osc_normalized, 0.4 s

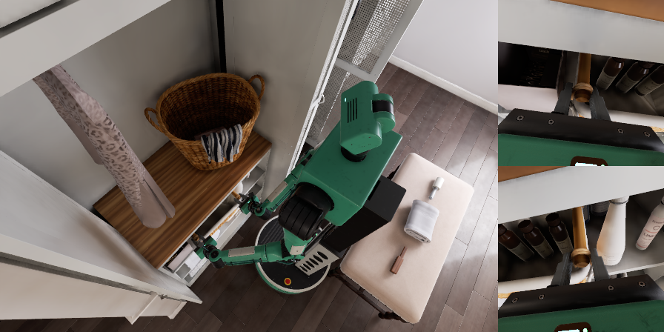R 434 111 183, 87 -8 -49, -9 -100 1, 31. L 467 435 181, 86 -9 -50, -11 -99 0, 29. Camera 62 574 1636, 27 -40 -87, -79 -61 3

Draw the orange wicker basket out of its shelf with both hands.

[-0.122, -0.004, -0.006, -0.008, 0.009, 0.009, 0.18, -0.143, 0.000, -0.001, -0.008, -0.008, 0.008, 0.19]
